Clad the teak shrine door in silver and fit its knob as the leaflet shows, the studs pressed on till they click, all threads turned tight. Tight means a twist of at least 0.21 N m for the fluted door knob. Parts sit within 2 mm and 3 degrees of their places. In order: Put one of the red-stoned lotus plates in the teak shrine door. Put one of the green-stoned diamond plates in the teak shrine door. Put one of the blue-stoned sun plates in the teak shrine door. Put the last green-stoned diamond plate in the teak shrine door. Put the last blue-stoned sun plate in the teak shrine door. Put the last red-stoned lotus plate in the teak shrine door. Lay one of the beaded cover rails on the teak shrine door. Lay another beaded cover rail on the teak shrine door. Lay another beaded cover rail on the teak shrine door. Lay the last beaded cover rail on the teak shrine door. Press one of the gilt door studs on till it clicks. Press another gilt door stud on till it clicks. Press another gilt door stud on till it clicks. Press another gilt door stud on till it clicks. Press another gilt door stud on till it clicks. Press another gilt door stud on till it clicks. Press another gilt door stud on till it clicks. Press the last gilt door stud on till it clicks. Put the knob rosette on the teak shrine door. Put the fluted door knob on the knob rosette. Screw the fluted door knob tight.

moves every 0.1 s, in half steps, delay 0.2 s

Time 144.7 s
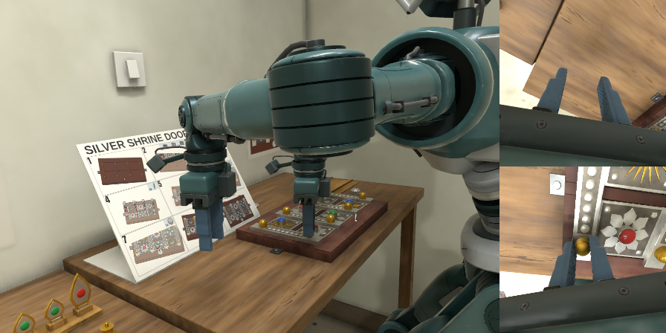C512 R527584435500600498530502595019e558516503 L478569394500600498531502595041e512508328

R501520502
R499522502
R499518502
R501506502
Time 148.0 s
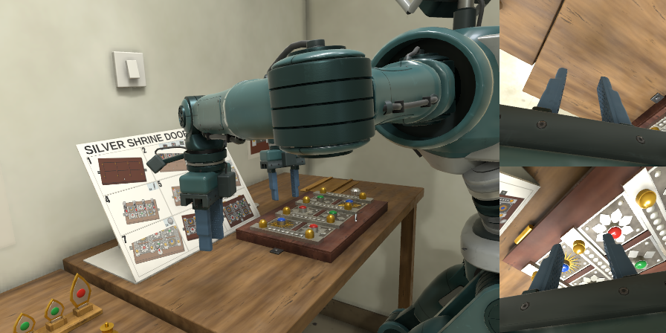C512 R518577485503599485594502534051e579514535 L478569394500600499531502595041e512508328

R469500595498508499500
R458500594
R447500585
R434504564
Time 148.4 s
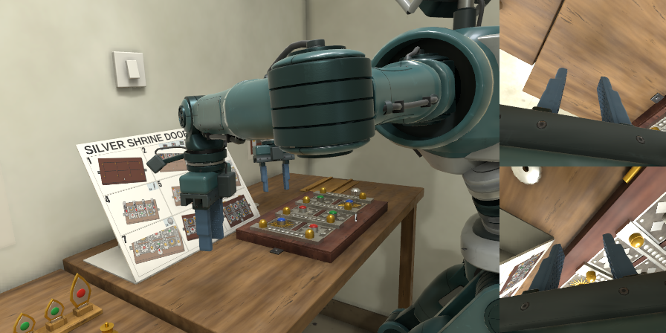C512 R513577503503598482598501521051e582514538 L478569394500600499531502595041e512508328

R431510540
R453522518
R479530506
R492522502
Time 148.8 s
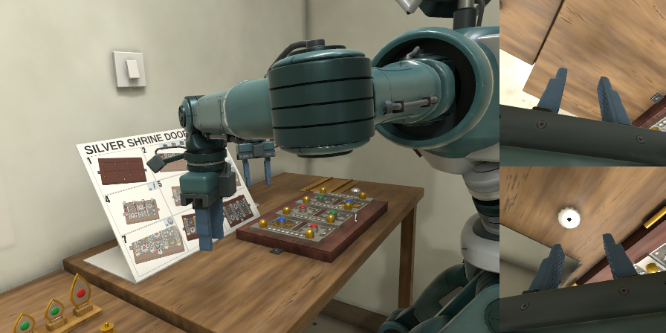C512 R499578519503598481598501521051e572515528 L478569394500600498531502595041e512508328

hold
hold
hold
hold
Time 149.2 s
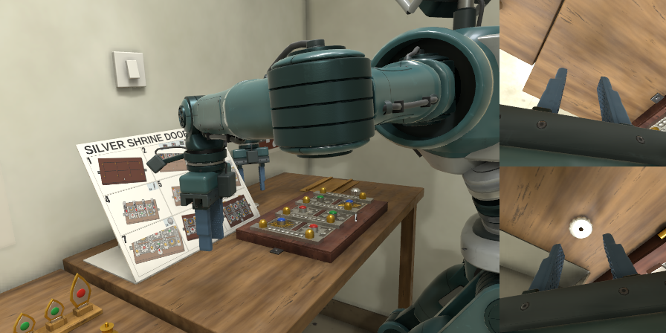C512 R497582519503598482598501522051e569517524 L478569394500600498531502595041e512508328

hold
hold
R499500498
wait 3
R500512500
R500524500
R500540500
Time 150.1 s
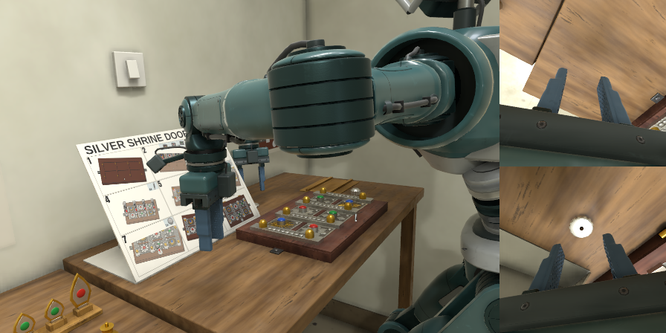C512 R497582519503598482598501522051e569518524 L478569394500600498531502595041e512508328

R498548501500502500500
R498540501
R501524502
R500512500
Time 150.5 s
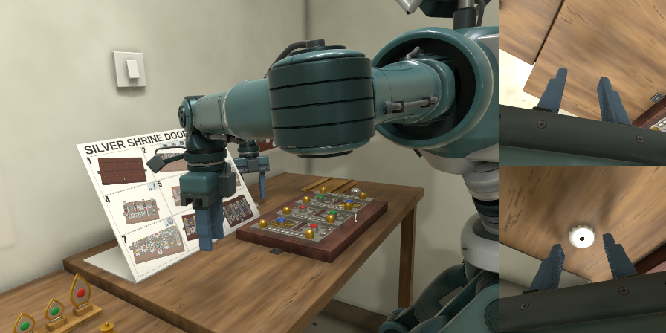C512 R497591519503598482598501521051e568522521 L478569394500600498531502595041e512508328

hold
hold
R500500500500500500460
R501500502500500500460
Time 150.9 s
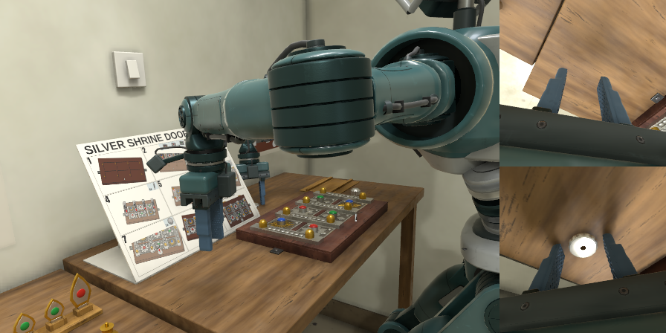C512 R497594519503598482598501521051e568523520 L478569394500600498531502595041e512508328

R500500500500500500460
R500500500500500500461
hold
hold
